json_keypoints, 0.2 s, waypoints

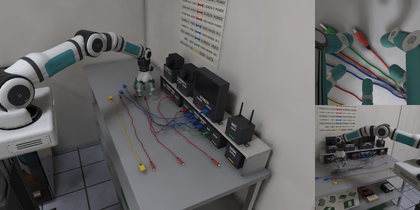R 670 408 62, 1 2 -100, -23 -97 -2, 70, tips 0 -44 147, 40 -13 147, 25 34 147, -25 34 147, -40 -13 147. Base. Camera 245 -773 755, 34 78 -53, 92 -40 0
{"arm": {"points": [668.7, 405.8, 182.1, 679.7, 452.0, 63.0, 659.3, 364.3, 61.1], "thumb": [0.0, -44.1, 146.6], "index": [40.3, -13.1, 147.5], "middle": [25.0, 34.4, 146.8], "ring": [-25.0, 34.3, 146.8], "little": [-40.4, -13.2, 147.3]}, "base": [0.0, 0.0, 0.000]}

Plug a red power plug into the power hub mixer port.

{"arm": {"points": [668.4, 406.0, 181.3, 677.9, 445.5, 62.1, 660.7, 371.3, 60.6], "thumb": [0.0, -44.2, 146.5], "index": [32.3, -10.1, 149.5], "middle": [18.0, 25.4, 146.8], "ring": [-18.0, 25.3, 146.8], "little": [-32.4, -10.2, 149.3]}, "base": [-0.2, -0.6, 0.000]}
